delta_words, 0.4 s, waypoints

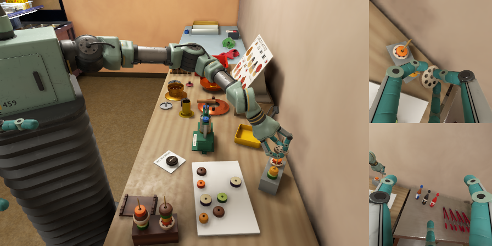R -305 258 276, 98 7 -18, -19 14 -97, 142, tips 0 -82 147, 71 41 147, -71 41 147. L 336 568 635, 62 77 -18, 73 -64 -25, 28, tips 0 15 140, 26 1 141, -26 1 141. Base. Camera 764, -1 57 82, 100 2 0

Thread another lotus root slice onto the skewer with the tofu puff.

R right 3 down 1 L right 2 down 2 tipleft 1 close 16t500497499i479496494m521496495 B500500500
